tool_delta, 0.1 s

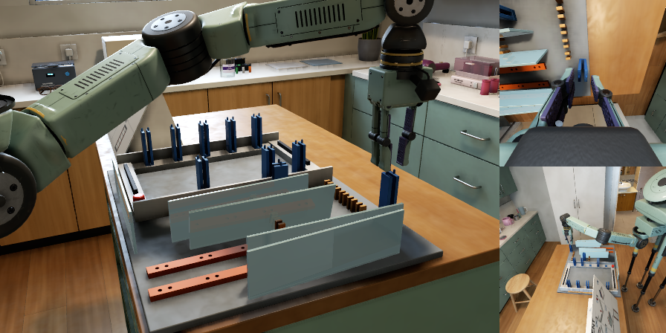R 233 272 716, 0 100 0, 96 0 28, 29. Base. Camera 405, -1 37 93, 100 3 0

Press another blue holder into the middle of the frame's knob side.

R500500523 B500500500
